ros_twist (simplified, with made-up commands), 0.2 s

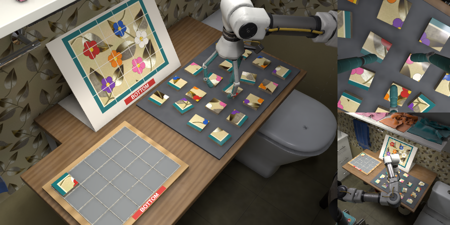R 508 -415 61, 0 -1 -100, 16 99 -1, 69, tips 0 -41 200, 36 20 199, -36 20 199. Base. Camera 204 388 859, 36 -56 -74, -84 -55 1

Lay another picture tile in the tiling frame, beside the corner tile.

twist: {linear: {x: -0.047, y: -0.122, z: -0.026}, angular: {x: 0.05, y: -0.04, z: 0.00}}
gripper: {position: 0.069}
thumb: {thumb_x: 0.000, thumb_y: 0.000, thumb_z: 0.000}
index: {index_x: 0.000, index_y: 0.000, index_z: 0.000}
middle: {middle_x: 0.000, middle_y: 0.000, middle_z: 0.000}
cmd_vel: {linear: {x: 0.000, y: 0.000}, angular: {z: 0.00}}
